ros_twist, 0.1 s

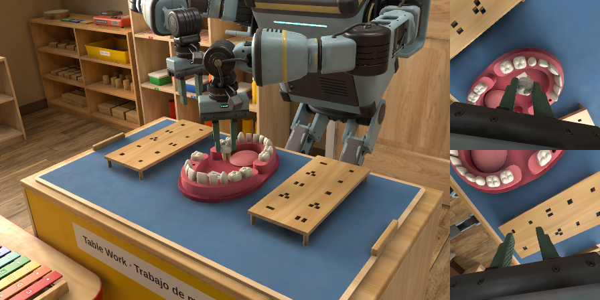R 451 -183 169, 0 1 -100, 96 -28 0, 40. L 585 42 132, 0 0 -100, 69 -72 0, 26. Base. Camera 1343 658 586, -70 -57 -43, -62 79 -5

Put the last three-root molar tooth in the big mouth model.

right_twist: {linear: {x: 0.052, y: -0.250, z: 0.021}, angular: {x: -0.04, y: 0.01, z: 0.63}}
right_gripper: {position: 0.040}
left_twist: {linear: {x: 0.003, y: -0.258, z: -0.016}, angular: {x: 0.01, y: 0.02, z: -0.89}}
left_gripper: {position: 0.018}
cmd_vel: {linear: {x: 0.000, y: 0.000}, angular: {z: 0.00}}
